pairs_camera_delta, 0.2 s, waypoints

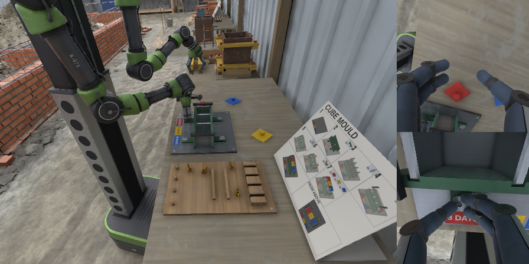R -59 -84 1117, 5 76 64, 12 63 -76, 5, tips 0 -16 145, 12 6 146, -12 7 146. L -13 -388 1322, 6 80 60, 97 -19 17, 39, tips 0 29 145, 12 -27 147, -12 -28 147. Base. Camera 1500, -6 -80 -60

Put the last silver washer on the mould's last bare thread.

R: position x=+1 y=+6 z=+3 rotation rx=-0.1 ry=+0.1 rz=+0.0 grip=-5 thumb thumb_x=+0 thumb_y=+4 thumb_z=-1 index index_x=+0 index_y=-2 index_z=-1 middle middle_x=+0 middle_y=-3 middle_z=-1 | L: position x=+0 y=+0 z=+0 thumb thumb_x=+0 thumb_y=+1 thumb_z=+0 index index_x=+0 index_y=+0 index_z=+0 middle middle_x=+0 middle_y=+0 middle_z=+0 | base forward=+0 left=+0 turn_left=+0.0
